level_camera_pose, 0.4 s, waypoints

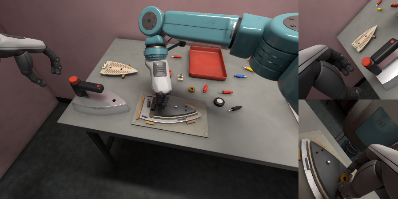R 37 354 280, 0 100 -1, 7 -1 -100, 9, tips 15 31 124, 15 63 125, 7 45 62. L -285 267 305, 0 100 0, -25 0 -97, 38, tips 15 -20 125, 24 -73 126, 7 -74 126. Base. Camera 1204, 0 77 63, 100 0 0
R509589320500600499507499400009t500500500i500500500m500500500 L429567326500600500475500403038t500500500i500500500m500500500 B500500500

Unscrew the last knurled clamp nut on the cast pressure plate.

R509588320500600500494500400012t500497500i500503500m500500502 Lm501500500
